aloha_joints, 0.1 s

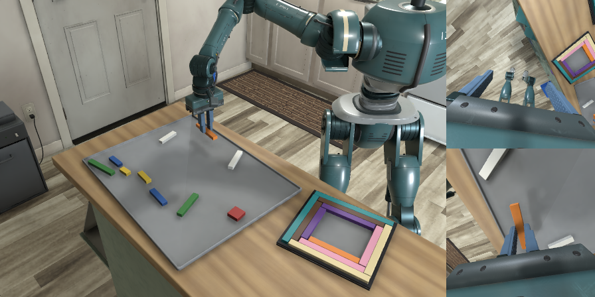R joints 57 126 -87 105 -75 63 -61, 150 -611 923, 1 2 -100, 59 -81 -1, 16. L joints 125 17 -105 71 -57 97 -128, 497 79 1182, 0 0 -100, 0 -100 0, 110. Torso joints 397. Base. Camera 1192 -529 1602, -81 -2 -59, -3 100 0
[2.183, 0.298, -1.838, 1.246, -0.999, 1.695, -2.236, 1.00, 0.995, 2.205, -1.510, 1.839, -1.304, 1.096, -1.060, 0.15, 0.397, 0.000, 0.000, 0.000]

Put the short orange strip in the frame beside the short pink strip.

[2.183, 0.298, -1.838, 1.246, -0.998, 1.695, -2.236, 1.00, 0.947, 2.146, -1.423, 1.928, -1.328, 1.092, -0.782, 0.09, 0.397, 0.000, 0.000, 0.000]
